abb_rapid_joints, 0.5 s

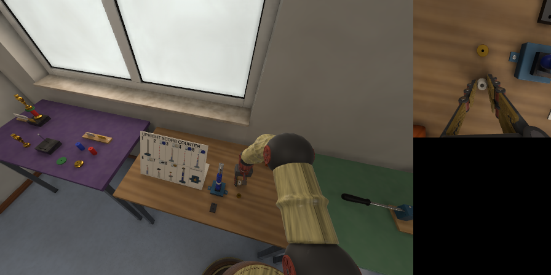R joints -28 34 37 82 0 26 4, 541 272 25, 1 0 -100, -42 91 0, 26. Torso joints 258. Camera 47 233 995, 56 31 -77, 48 -88 0
MoveAbsJ [-28.1,33.9,37.3,82.2,-0.4,26.0,3.9], vmax, fine, tool0;
g_MoveTo 26.5;
Set_torso [258.2];

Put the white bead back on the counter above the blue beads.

MoveAbsJ [-28.8,24.9,35.6,87.7,-0.4,31.3,4.5], vmax, fine, tool0;
g_MoveTo 16.8;
